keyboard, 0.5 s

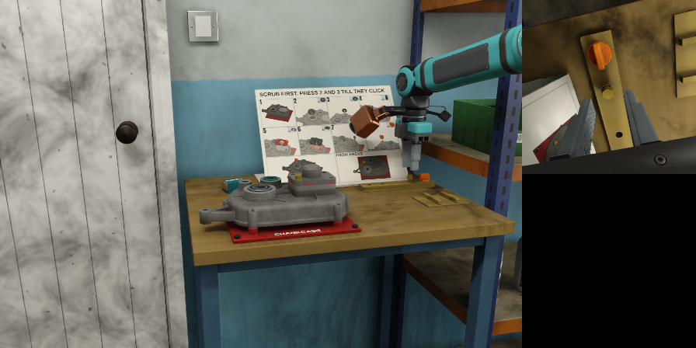R 403 296 1204, 0 100 0, 21 0 -98, 32. Camera 360, 0 25 97, 100 2 0

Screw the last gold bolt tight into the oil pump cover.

> d1 f23 w2 e2
